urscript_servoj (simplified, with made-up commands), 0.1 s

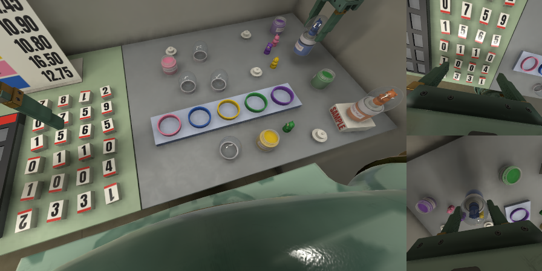R joints 122 68 -101 85 134 -115 150, 544 -467 914, 1 -1 -100, -100 9 -1, 57. L joints 105 63 -63 134 160 -139 127, 389 254 963, 1 0 -100, 1 -100 0, 110. Torso joints 186. Base. Camera 194 -17 1193, 38 -11 -92, -29 -96 0
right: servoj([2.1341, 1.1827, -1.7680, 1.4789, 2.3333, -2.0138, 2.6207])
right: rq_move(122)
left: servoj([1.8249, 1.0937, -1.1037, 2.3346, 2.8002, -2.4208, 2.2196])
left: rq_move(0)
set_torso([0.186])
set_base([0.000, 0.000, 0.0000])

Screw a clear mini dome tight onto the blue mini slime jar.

right: servoj([2.1518, 1.1782, -1.7185, 1.6202, 2.4080, -2.0986, 2.4187])
right: rq_move(143)
left: servoj([1.8228, 1.0938, -1.1031, 2.3345, 2.7985, -2.4203, 2.2184])
set_base([0.000, 0.000, -0.0001])
